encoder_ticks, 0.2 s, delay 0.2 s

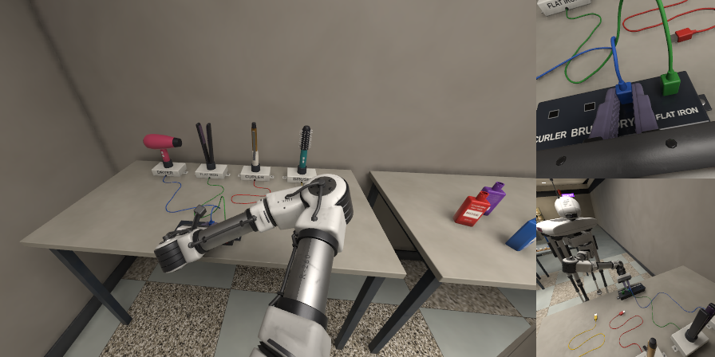R joints 53 105 -107 132 34 -91 -63, 757 -32 55, 76 -41 -51, -48 -88 0, 17. Torso joints 521. Base. Camera 250 -34 553, 77 -32 -55, -39 -92 0
2646,3241,834,3549,2438,1010,1330,17,521,0,0,2048

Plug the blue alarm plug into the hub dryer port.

2634,3233,807,3544,2404,1001,1344,0,520,0,0,2048
